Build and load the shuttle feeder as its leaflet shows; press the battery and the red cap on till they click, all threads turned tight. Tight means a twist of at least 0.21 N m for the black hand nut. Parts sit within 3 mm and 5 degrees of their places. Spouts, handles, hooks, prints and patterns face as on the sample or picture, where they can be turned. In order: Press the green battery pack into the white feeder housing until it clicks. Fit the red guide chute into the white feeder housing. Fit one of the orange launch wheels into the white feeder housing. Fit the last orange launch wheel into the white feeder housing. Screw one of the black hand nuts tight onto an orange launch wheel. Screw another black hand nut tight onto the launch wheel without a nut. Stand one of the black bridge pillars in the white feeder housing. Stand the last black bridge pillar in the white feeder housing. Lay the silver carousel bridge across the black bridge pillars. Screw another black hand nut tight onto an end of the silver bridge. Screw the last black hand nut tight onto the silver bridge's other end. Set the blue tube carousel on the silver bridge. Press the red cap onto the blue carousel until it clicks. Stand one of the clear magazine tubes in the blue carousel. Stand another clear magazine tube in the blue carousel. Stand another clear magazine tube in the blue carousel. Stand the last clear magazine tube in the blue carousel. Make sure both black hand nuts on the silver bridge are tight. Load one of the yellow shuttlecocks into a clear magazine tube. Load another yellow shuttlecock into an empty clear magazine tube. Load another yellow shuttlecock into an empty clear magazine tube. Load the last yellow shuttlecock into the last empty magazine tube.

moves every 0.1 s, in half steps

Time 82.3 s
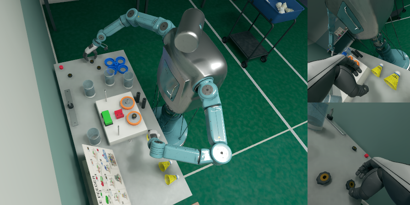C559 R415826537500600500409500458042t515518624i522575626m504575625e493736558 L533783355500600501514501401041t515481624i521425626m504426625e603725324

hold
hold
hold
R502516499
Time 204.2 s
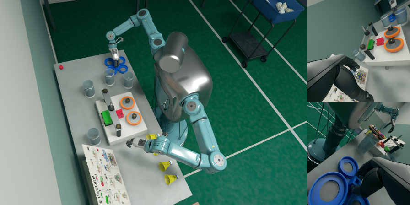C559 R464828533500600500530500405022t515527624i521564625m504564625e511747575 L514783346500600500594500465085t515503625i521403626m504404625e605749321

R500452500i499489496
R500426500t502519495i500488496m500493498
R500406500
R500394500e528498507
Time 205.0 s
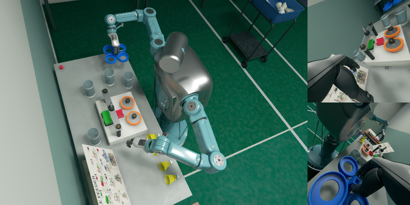C559 R464789529499600500531500405021t515528624i522563625m504564625e519745577 L514783346500600500594500465085t515503625i521403626m504404625e605749321

R504432418
R505444402499498498500
R505452396499496498500
R505460394
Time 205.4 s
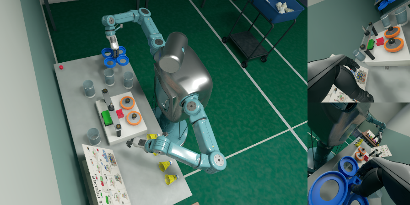C559 R465778508500600501533501406021t515528624i522563625m504564625e508744574 L514783346500600500594500465085t515503625i521403626m504404625e605749321

R505464394498498501500
R506466392498498501500
R506468392
R505470390497496499500e420488444
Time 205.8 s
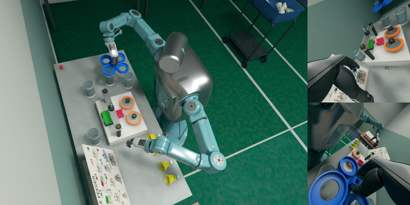C559 R467771484500600500535501406021t515528624i522563625m504564625e492744565 L514783346500600500594500465085t515503625i521403626m504404625e605749321

R505472390
R505474390500498500500
R505476390500498500500t501518494m501493497
R505478390498498501500e439476413
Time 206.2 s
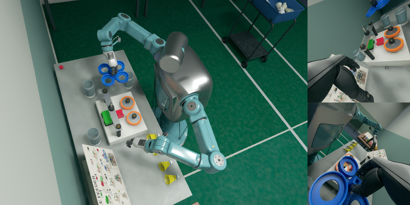C559 R468765460500600501537501407021t515528624i522563625m504564625e475741548 L514783346500600500594500465085t515503625i521403626m504404625e605749321

R505480390498498501500
R505480390498496501500
R504482388
R504486388498498501500
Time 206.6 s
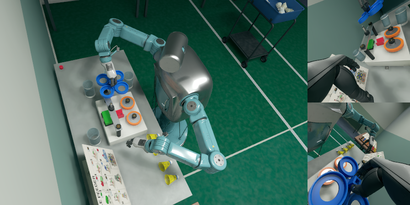C559 R469762439500600500539500408021t515528624i522563625m504564625e464736527 L514783346500600500594500465085t515503625i521403626m504404625e605749321

R507488389498498501500e479480399
R505492390498498501500e488480400
R503498397498498501500e495484402
R503506420498498501500
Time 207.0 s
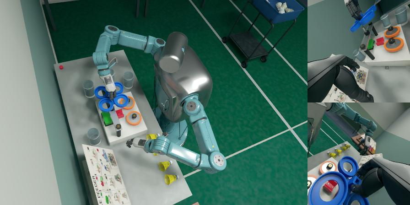C559 R471760413500600500541500409021t515528624i522563625m504564625e461732504 L514783346500600500594500465085t515503625i521403626m504404625e605749321

R503512448
R500510477
hold
R500500500
hold
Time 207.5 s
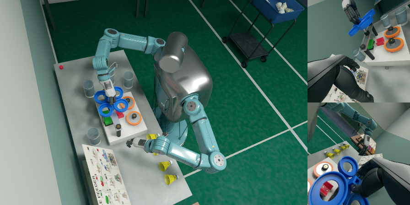C559 R471762408500600499541500409021t515528624i522563625m504564625e461732498 L514783346500600500594500465085t515503625i521403626m504404625e605749321

hold
R498508501499500503500
R498518501
R500528500499500503500
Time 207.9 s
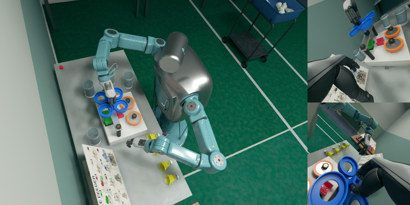C559 R470765408499600499541500409021t515528624i522563625m504564625e461733498 L514783346500600500594500465085t515503625i521403626m504404625e605749321

R500534500
R500542500
R500548500
R500540500
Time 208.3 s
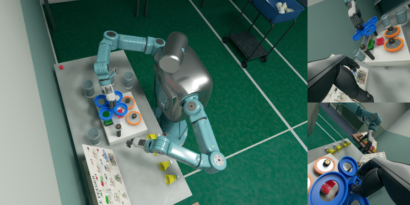C559 R471774408498600499541499409021t515528624i522563625m504564625e460738499 L514783346500600500594500465085t515503625i521403626m504404625e605749321

R500526500e499508503
R500512500
hold
hold
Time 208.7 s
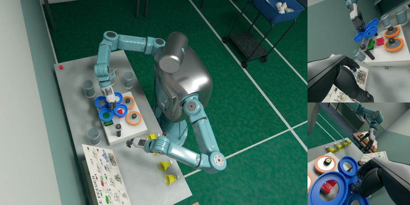C559 R470777408498600499541499409021t515528624i522563625m504564625e460740500 L514783346500600500594500465085t515503625i521403626m504404625e605749321

hold
hold
hold
hold
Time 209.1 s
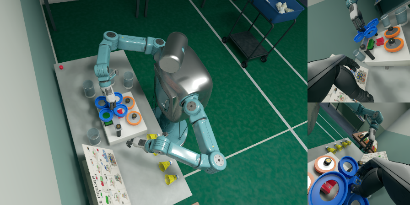C559 R470777408498600499541499409021t515528624i522563625m504564625e460740500 L514783346500600500594500465085t515503625i521403626m504404625e605749321

hold
hold
hold
hold
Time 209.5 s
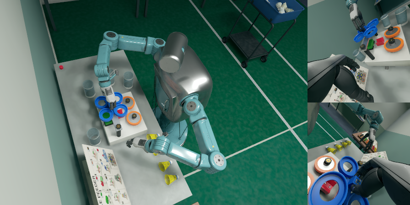C559 R470777408498600499541499409021t515528624i522563625m504564625e460740500 L514783346500600500594500465085t515503625i521403626m504404625e605749321

Rt501517495i499489497 L501500497
Rt500508498i499495499m500497499 L507500485
Rt500499500i500501500m500501500 L516500467
R500498500 L527500444
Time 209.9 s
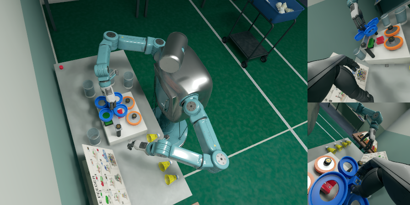C559 R470776408498600498541499409023t515527624i521564625m504564625e460740500 L516783343500600500594500465085t515503625i521403626m504404625e607747321

R500492500t500499500i500502500m500502500 L537500425
R500476500t500498500i500502500m500502500 L541500413
R500460500t500497500i500503500m500503500 L543500408
R501454502500510500500t500493500i500507500m500508500 L543500408
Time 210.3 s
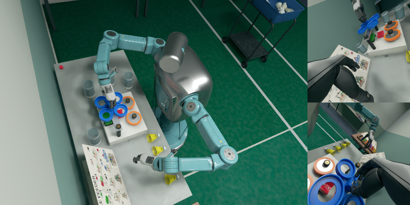C559 R470770408498600498540499408029t515524624i522567625m504568625e460737499 L526783322500600500594500465085t515503625i521403626m504404625e616740325

R502456506502522499500t500495500 L543500408
R501466515502532499500i500505500 L543500412
R501478521500536500500e507466536 L540500417
R503486526500538500500 L530500436
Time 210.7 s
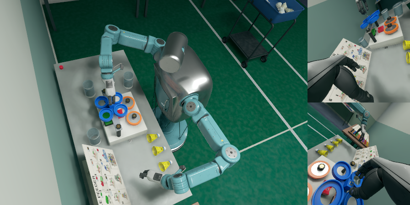C559 R471764411498600499520500402039t515520624i522573625m504574625e461731504 L534783306500600500594500465085t515503625i521403626m504404625e618738326

R504490530499538498500 L521500458
R503496531499538498500 L510500480
R503498531500538500500 L502500493
R505498532502538499500 L500500500500498500500
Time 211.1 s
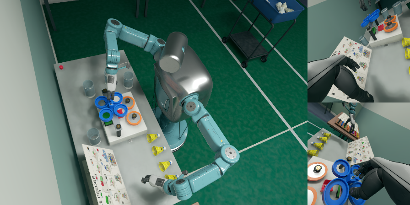C559 R472763418498600500488500401039t515520624i522574625m504574625e463726512 L536783300500600500594500465085t515503625i521403626m504404625e618739326

R505498532501538497500
R503500531499538498500
R503502531500538500500e511480524
R504502530500538500500e511478519
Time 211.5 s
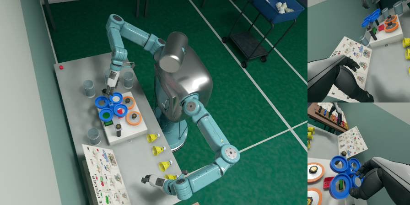C559 R472763425499600500461499408039t515520624i522574625m504574625e465722518 L537783300500600500594500466085t515503625i521403626m504404625e618738326

R505500532500538500500e512480515
R503502531501538497500e509484514
R503500531501538497500
R504498530500536500500
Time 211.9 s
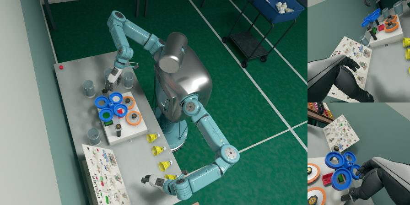C559 R473763432500600500436500423039t515520624i522574625m504574625e467719521 L536783300500600500594500466085t515503625i521403626m504404625e618739326

R506498528500534500500
R504498522500528500500
R501498515500518500500
R501498508500510500500
